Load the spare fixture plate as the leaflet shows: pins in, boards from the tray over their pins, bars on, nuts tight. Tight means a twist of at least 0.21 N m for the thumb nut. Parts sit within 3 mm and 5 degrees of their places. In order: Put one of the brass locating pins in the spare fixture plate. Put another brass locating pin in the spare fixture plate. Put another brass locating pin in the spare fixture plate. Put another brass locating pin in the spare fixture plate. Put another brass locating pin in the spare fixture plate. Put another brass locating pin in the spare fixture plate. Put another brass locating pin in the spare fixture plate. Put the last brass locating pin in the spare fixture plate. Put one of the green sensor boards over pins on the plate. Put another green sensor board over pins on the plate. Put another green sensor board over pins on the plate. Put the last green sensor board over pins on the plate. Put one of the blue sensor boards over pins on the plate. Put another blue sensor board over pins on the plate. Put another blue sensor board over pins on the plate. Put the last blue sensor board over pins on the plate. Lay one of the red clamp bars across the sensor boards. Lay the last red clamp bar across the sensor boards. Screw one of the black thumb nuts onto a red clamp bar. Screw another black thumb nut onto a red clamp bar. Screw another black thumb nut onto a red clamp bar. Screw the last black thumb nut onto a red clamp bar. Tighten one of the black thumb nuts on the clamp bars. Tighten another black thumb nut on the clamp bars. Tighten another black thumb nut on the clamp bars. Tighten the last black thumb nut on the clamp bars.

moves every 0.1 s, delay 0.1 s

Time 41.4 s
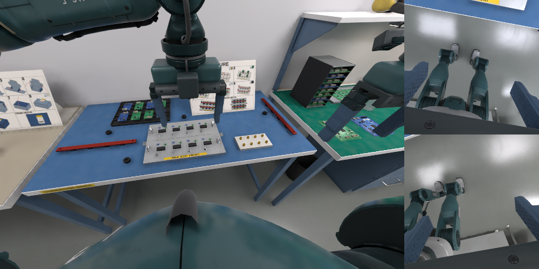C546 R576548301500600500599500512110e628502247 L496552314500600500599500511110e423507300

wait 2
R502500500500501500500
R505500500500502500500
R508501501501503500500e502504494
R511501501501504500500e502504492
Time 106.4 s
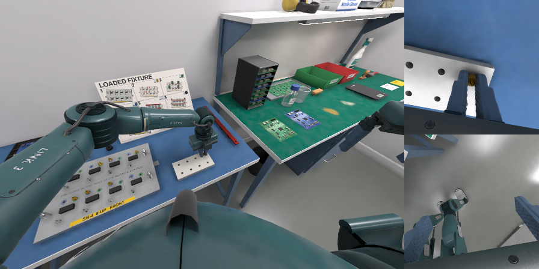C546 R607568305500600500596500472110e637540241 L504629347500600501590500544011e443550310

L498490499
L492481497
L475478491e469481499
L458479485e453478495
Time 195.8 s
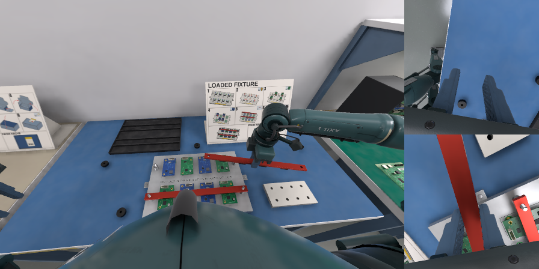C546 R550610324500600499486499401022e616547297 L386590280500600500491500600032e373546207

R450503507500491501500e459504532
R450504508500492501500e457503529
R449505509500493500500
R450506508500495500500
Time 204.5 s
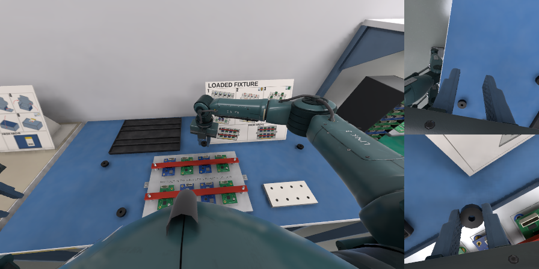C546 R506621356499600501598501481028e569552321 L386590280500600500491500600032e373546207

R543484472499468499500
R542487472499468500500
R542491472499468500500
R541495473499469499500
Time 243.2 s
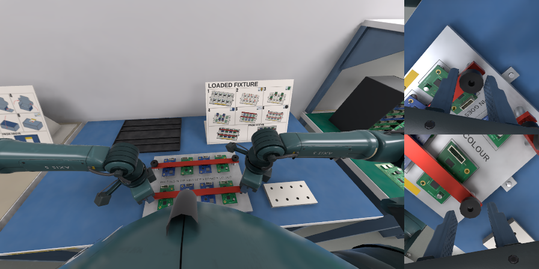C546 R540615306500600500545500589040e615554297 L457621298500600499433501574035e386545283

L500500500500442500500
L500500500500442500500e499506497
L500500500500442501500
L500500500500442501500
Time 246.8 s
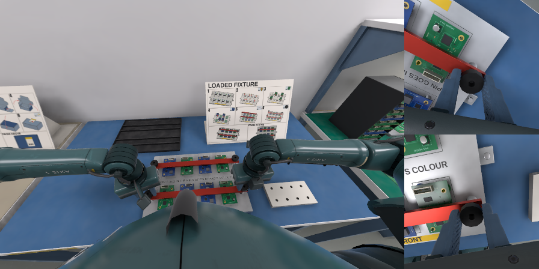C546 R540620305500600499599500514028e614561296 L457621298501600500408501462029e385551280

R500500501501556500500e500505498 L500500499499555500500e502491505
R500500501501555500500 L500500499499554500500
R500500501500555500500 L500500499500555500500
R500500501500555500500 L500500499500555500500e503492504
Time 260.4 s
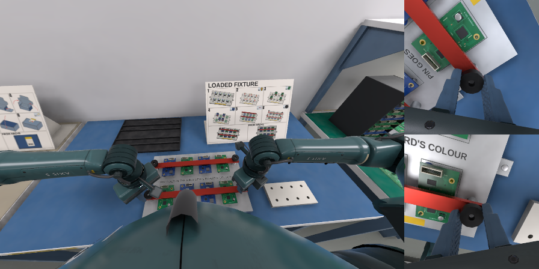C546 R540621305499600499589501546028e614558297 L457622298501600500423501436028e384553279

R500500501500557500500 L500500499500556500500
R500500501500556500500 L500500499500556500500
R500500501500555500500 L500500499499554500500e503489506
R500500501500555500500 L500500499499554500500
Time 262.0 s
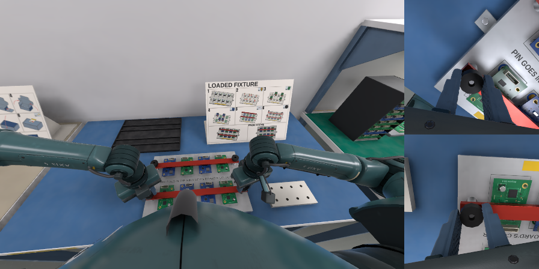C546 R540621305500600500403500474028e613572290 L456622298499600501586500550027e388539286

R500500501500555500500 L500500500500554500500
R500500501500555500500e496508496 L500500500500554500500
R500500501500555499500 L501500500500555500500
R500500501500555499500 L501500500500554500500
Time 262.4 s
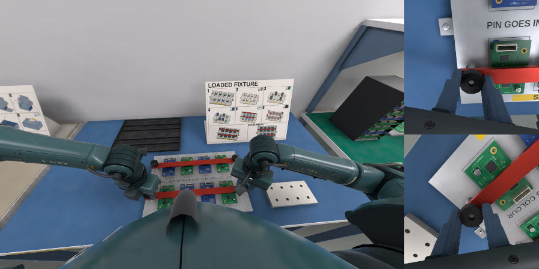C546 R540621305500600500411500545028e612577288 L456622298500600501598500481027e389534287

R500500501500555500500 L501500500500554500500e506490504
R500500501500554500500 L501500500500554500500
R500500501500551500500 L501500500500551500500
R500500501500532500500 L501500500500532500500
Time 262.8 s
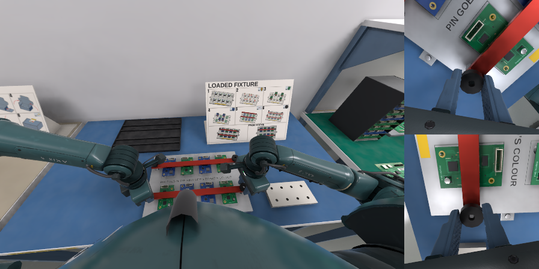C546 R540621305500600499482501598028e610582285 L456622298501600501544501410027e391531288

R500500501500511500500 L501500500500511500500
R500500501500502500500
hold
hold
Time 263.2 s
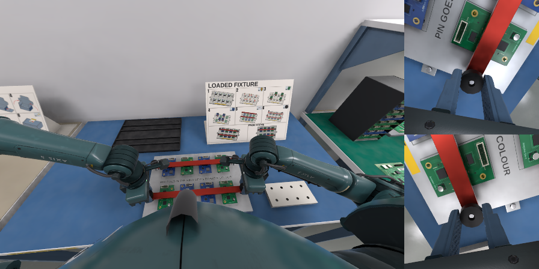C546 R540621305500600499502501600028e609584283 L456622298501600501527501404027e392529288

R500500501500499500515 L501500500500500500514
R500500501500499500508 L501500500500500500509
hold
hold
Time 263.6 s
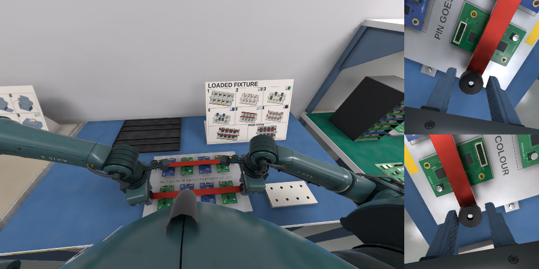C546 R540621306500600499502501600036e609584283 L457622298501600501526500404041e392529288

hold
hold
hold
hold
R500500500500496500500 L500500500500496500500
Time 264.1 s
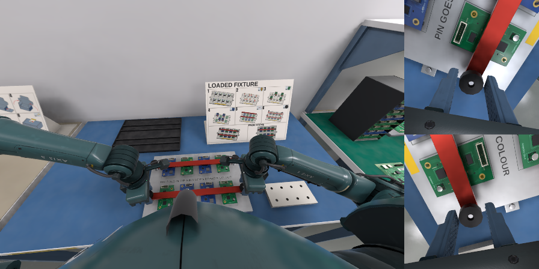C546 R540621306500600499501501600036e609584283 L457622298501600501526501404036e392529288

R500500500500476500500 L500500500500477500500e500501500
R500500500500454500500 L500500500500458500500
R500500500500444500500 L500500500500449500500
R500500500500442500500 L499500500500447500500
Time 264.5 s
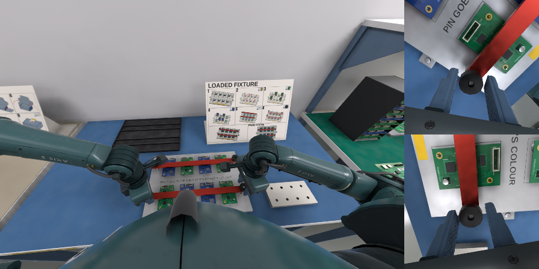C546 R540621306500600500466501594036e610582285 L457622298501600501556500417036e391531288

R500500500500442500500 L499500500500447500500
R500500500500442500500 L500500500500447500500e498508498
R500500500500442500500 L500500500500448501500
R500500500500441500500 L500500500500448500500
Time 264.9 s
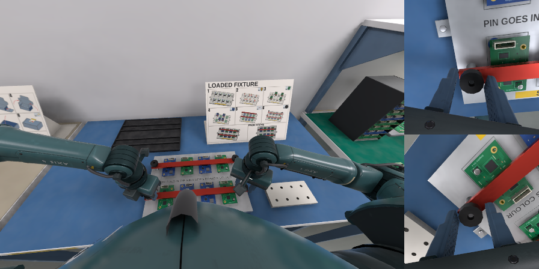C546 R540621306500600500410500544036e612576288 L456622298500600501597500474036e389535287

R500500500500442500500 L500500500500447500500
R500500500500442500500 L500500500500447500500e498506499
R501500500500442500500 L500500500500447500500
R500500500500442500500 L500501500500447500500
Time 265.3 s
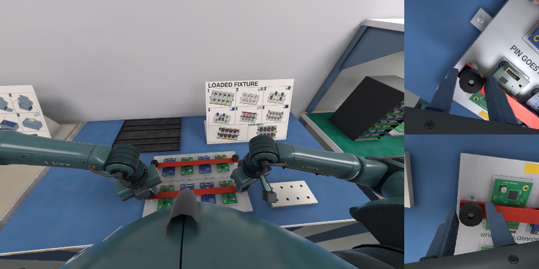C546 R540621306500600500409500458036e613572290 L457622298499600500586501551036e388538286

R500500500499442500500 L499501500500448500500
R500499500500442500500 L500500500501448500500
R500500500500442500500 L500500500501447501500e498506498
R500500500500442500500 L500500499500447500500
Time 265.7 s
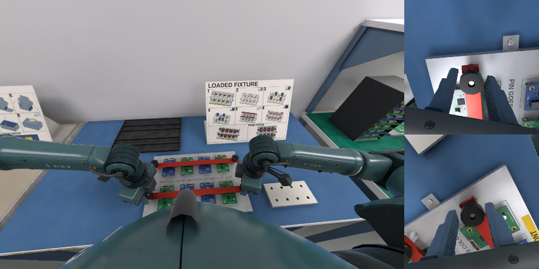C546 R540621306500600500486500401036e614568292 L457622298499600500514500599036e387543284

R500500500500442500500 L500500500500447500500
R500500500500442500500 L500500500500447500500
R500500500500442500500e500489506 L500500500500447500500e499506496
R501500500500442500500 L500500500500447500500
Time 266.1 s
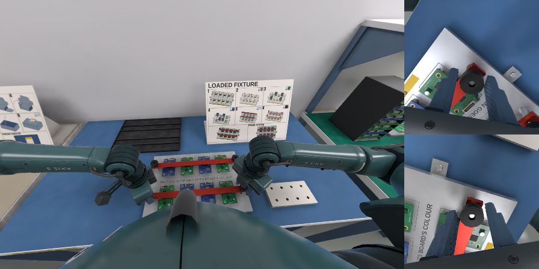C546 R540621305499600500559500419036e614564294 L457622298500600499446501584036e386547282

R500500500500441500500 L500500500500447500500
R500500500500442499500 L500500500500448501500
R500500500500442499500 L500500500500448501500e499505498
R500500500499446500464 L501500500501451500464
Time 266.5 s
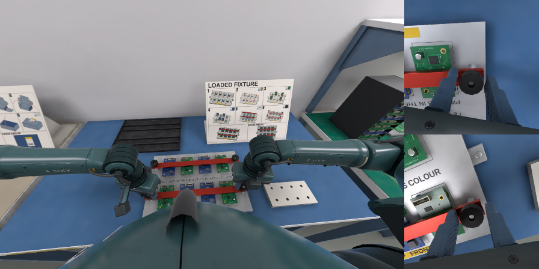C546 R540621306500600500600500505036e614560296 L456622298501600499401501510036e385550281

R500500500499467500500 L500500500501470500500
R500500500500488500500 L500500500500489500500
hold
R501500500500504500500 L500500500500503500500
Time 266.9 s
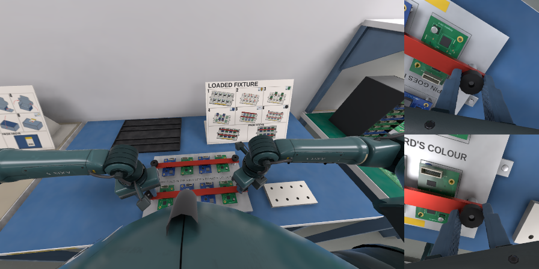C546 R540621306499600499584501555029e614558297 L457622298501600500407501463028e385551280

R501500500500524500500 L500500500500519500500
R501500500500544500500 L500500500500535500500
R501500500500554500500 L500500500500542500500e502492504
R500500500500555500500 L500500500500543500500
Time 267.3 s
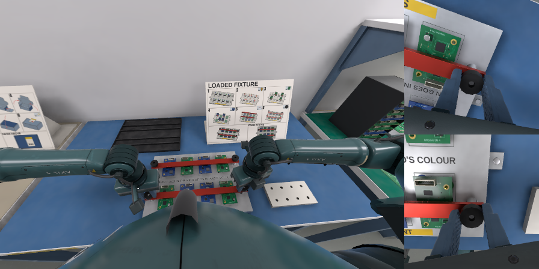C546 R540621306499600499594501533029e614560296 L457622298501600500402501482028e385551280

R500500500500555500500 L500500500500543500500
R500500500500555500500 L500500500500543500500
R500500500500555500500 L500500500500543500500e504492505
R499500500500554500500e499505499 L500500500500543500500
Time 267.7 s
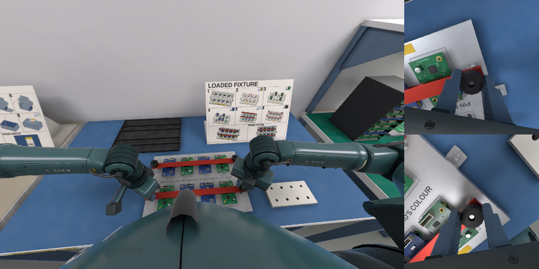C546 R540621306499600500588501452029e614563294 L456622298500600499411501545028e385548281

R499500500500554500500 L501500500500543500500
R499500500500555500500 L501500500500543500500
R499500501500555500500 L501500500500543500500
R499500501500555500500 L500500499499543500500
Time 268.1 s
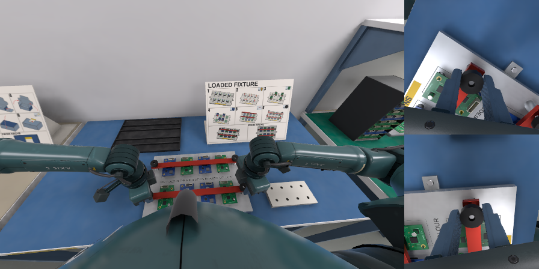C546 R540621305500600500514500401029e614566293 L456622298500600500464500593027e386545283

R499500501500555500500 L500500499499543500500e504493504
R499500501500555500500 L500500499499543500500
R499500501500555500500 L500500499499543500500
R499500502501554500500 L500500499499543500500e503491504
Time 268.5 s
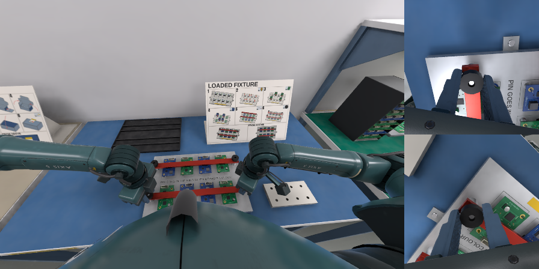C546 R540621305500600500435500424029e613570291 L456622298499600500529500596027e387542284

R499500502501550500500 L500500499499543500500
R499500502501543500500e499505498 L500500499499541500500
R499500502501537500500 L500500499499537500500
R500500502501532500500 L500500499499532500500
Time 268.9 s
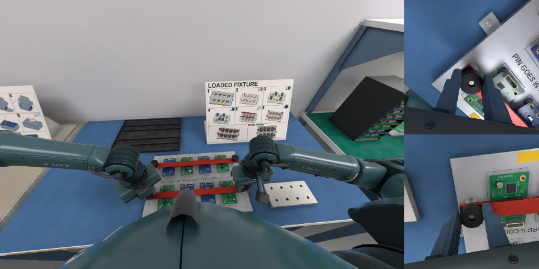C546 R540621305500600499401500487029e613574289 L456622298500600501580500560027e388539285

R500499502501527500500 L500500499499526501500
R500499502501521500500 L500500499500521501500
R500499501500513500500 L500500499500513500500
hold
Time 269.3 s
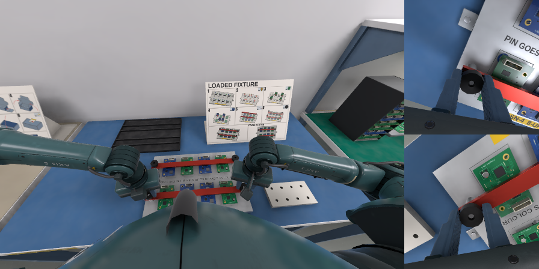C546 R540621305500600500403500524029e612576288 L456622298499600501596500527027e389537286

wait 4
R499499499
hold
hold
R499499499500500500515 L500500500499500500514
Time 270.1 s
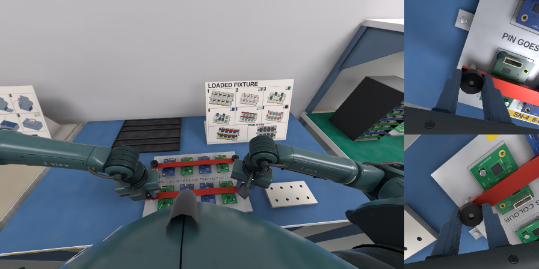C546 R540621305500600500405500532028e612576288 L456622298500600501598500520027e388537286

R499499499500500500509 L500500500499500500510
L500500500
hold
R500500500500493500500 L500500500500497500500
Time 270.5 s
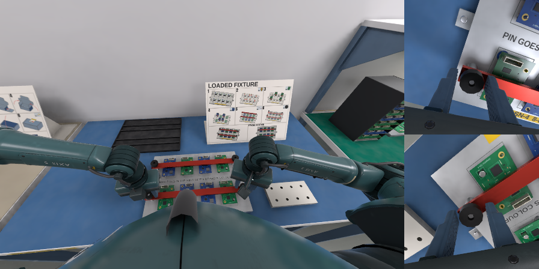C546 R540621305500600500405500532037e612576288 L456622298500600500598500520037e389537286

R500500500500481500500 L500500500500490500500
R500500500500480500500 L500500500500489500500
R500500500500489500500 L500500500500494500500
hold
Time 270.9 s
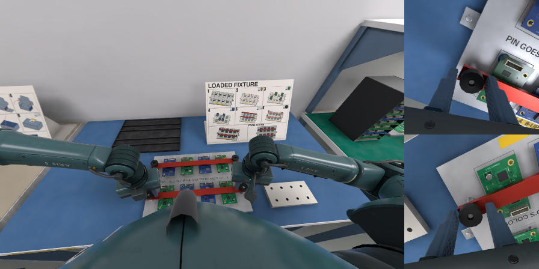C546 R540621305500600500401500510037e612575289 L457623298500600500595500531037e388538286

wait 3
R501500501
R501501501
hold
hold
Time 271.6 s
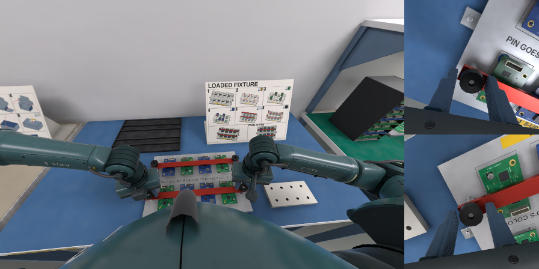C546 R540621306500600500400500509037e612575289 L457622298500600500595500531037e388538286

hold
R500500499500501500500 L500499501
R500501499500502500463 L500498501500500500463e501495501
R500501499 L500498501
hold
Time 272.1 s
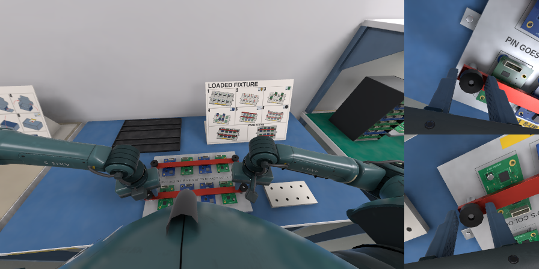C546 R540621305500600500401500511036e612575289 L456622298500600500595500531033e389537286

hold
R500500500500501500500 L500500500500501500500
R500500500500505500500 L500500500500505500500
R500500500500509500500 L500500500500509500500
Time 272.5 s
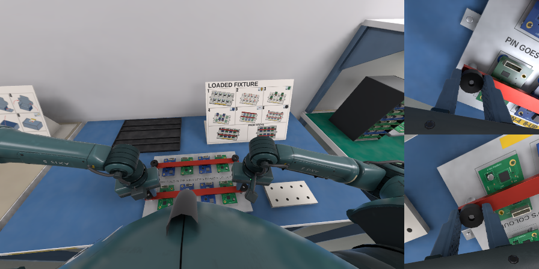C546 R540621305500600500401500511029e612575288 L456622298500600500595500531028e389537286

R500500500500512500500 L500500500500511500500
R500500500500512500500 L500500500500511500500
L500500500500507500500
R500500500500503500500
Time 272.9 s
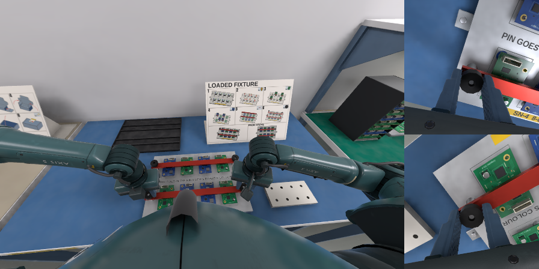C546 R540621305500600500403500524029e612576288 L456622298500600500598500519027e389536286

hold
hold
R500500500500503500500
R500500500500505500500
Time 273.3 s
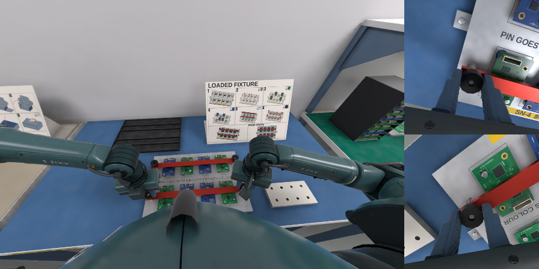C546 R540621305500600500404500528029e612576288 L456622298500600500599500515027e389536286

R500500500500505500500
R500500500500504500500
R500500500500504500500
R500500500500503500500
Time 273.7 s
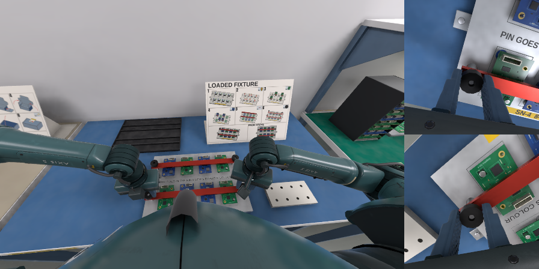C546 R540621305500600500406500534029e612576288 L456622298500600500599500515027e389536286

hold
hold
R500500500500501500514
R500500500500501500506
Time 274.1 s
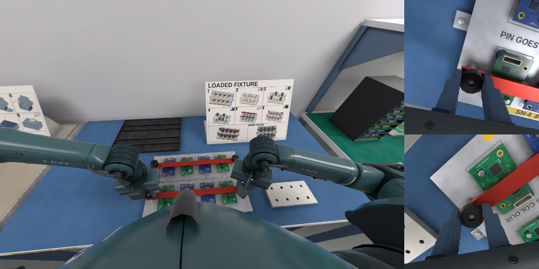C546 R540621305500600500407500536028e612576288 L456622298500600500599500515027e389536286

hold
hold
R500500500500493500500
R500500500500481500500
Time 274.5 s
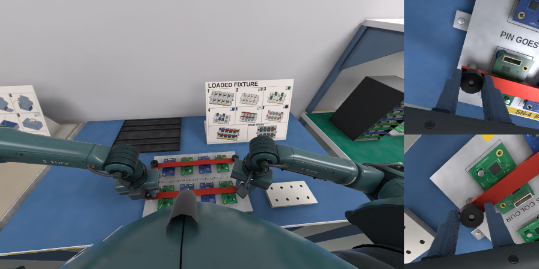C546 R540621305500600500406500535034e612577288 L456622298500600500599500515027e389536286

R500499500500480500500
R500499500500489500500
R500500500500497500466
hold
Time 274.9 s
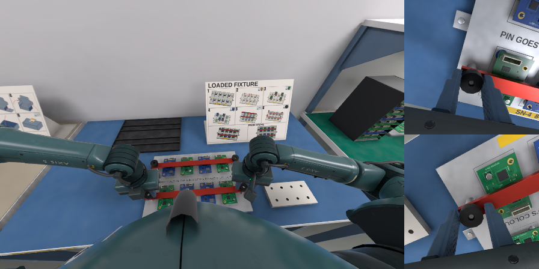C546 R540621305500600500401500514034e612575288 L456622298500600500599500515027e389536286

hold
hold
R500500500500503500500
R500500500500508500500
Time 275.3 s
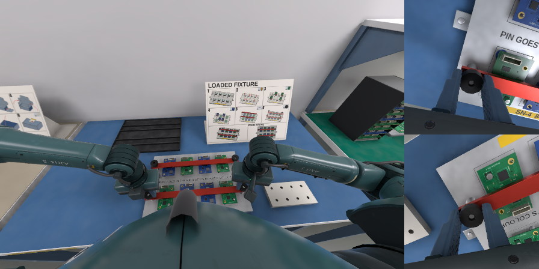C546 R540621305500600500401500515029e612575288 L456622298500600500599500515027e389536286

R500500500500511500500
R500500500500512500500
R500500500500510500500
hold
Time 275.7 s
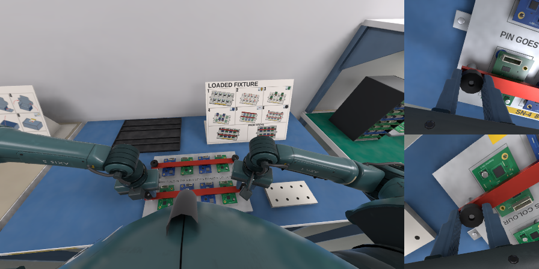C546 R540621305500600500404500529029e612576288 L456622298500600500599500515027e389536286

hold
R500500500500501500514 L500499500500501501514
R500500500500501500509 L500499500500501500511
L500500500500500500500
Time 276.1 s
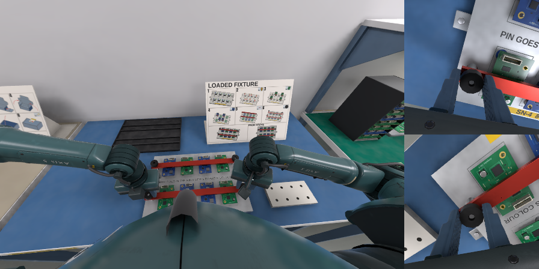C546 R540621305500600500405500531034e612576288 L456622298499600500599501514035e389536286

hold
R500499500 L500499500
R500491500500498500500 L500491500500498500500
R499484501500494500500 L500483502500494500500
R499485506500480500503 L500485505500479500503
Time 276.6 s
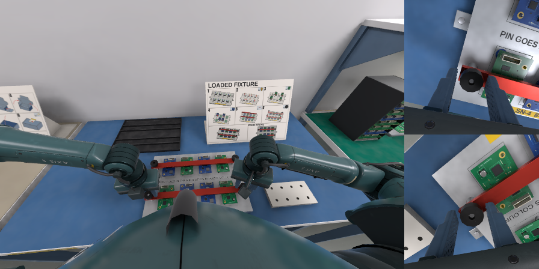C546 R540620305500600500405500531038e612576288 L456620298499600501599500515038e389535286

R499489510500465500500 L499490509500464500500
R499493513500456500500 L498494511500456500500e500500499
R499496514500453500500e499487510 L499495512500452500500e501499501
R499497514500451500500 L500496512500451500500e501501501
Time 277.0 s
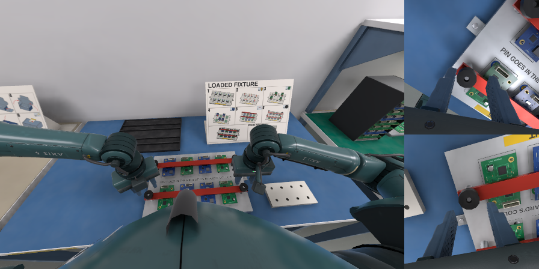C546 R539614309500600500401500485041e611572292 L456615301499600500581501559041e388534285

R500497514500451500500 L499497512500451500500e501501501
R499497513500451500500 L498498512500450500500
R499497513500451500500 L499498512501450500500
R499499514500451500500 L499499512501451500500
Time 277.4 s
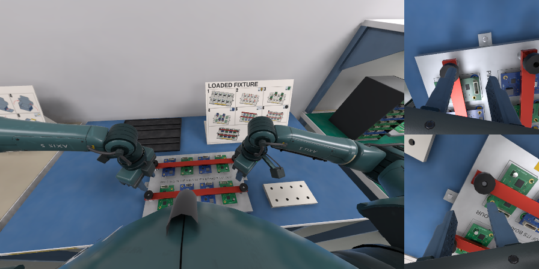C546 R539613315500600500438500422041e611567296 L456614307500600499519501598041e388535285

R499499514500451500500 L499498513500451500500
R499499513500451500500 L499499512500451500500e502501502
R499499514500451500500 L500499512500451500500e503500503
R499499514500451500500 L499499512500450500500e502500502
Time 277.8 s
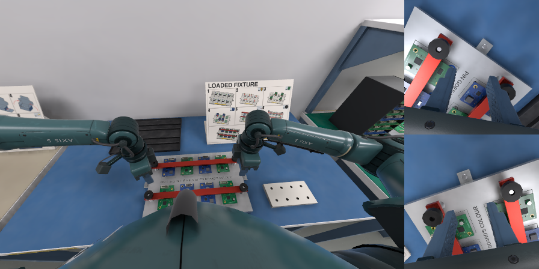C546 R539613320500600500498500400041e610564298 L455613312500600499455501589041e388536286

R499500514500451500500 L499499512500450500500
R499500513500451500500 L499500512500450501500
R499500513500451500500 L499500512500451501500
R499501514500451500500 L499500513501451500500
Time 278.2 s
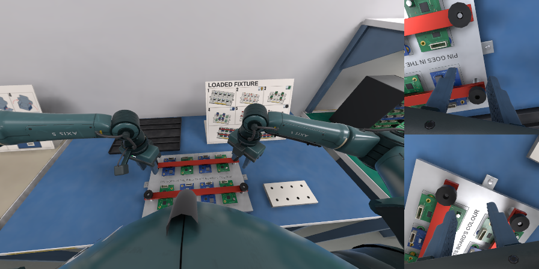C546 R538612327500600500573500432041e608561301 L455612318500600499403500524041e389536287

R499502514500451499500 L499500513501450500500e503500503
R499502514500451500500 L499501512500451501500e505499505
R499503513500454500500 L499502512500451501500e505501505
R500506509500464500500 L499502512500451500500
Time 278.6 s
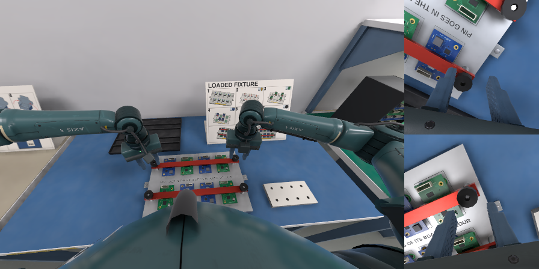C546 R537613333500600500600500499041e606559304 L454612323500600500412500452041e391537288

R499507506500476500500 L499503512500454500500
R500505503500488500500 L499506509500464500500
L500507506501476500500
L500505502501488500500
